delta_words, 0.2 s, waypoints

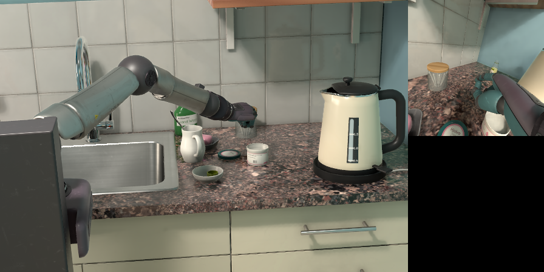R 100 631 1996, 9 83 55, 86 -34 38, 0, tips 33 78 94, 29 110 122, 5 40 64, -10 37 59, -22 38 55. Camera 920, -1 31 95, 100 3 0

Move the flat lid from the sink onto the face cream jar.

R left 11 down 5 away 6 tipaway 2 cw 8 tipleft 8t500500500i500501500m500500500r500500500l500500500
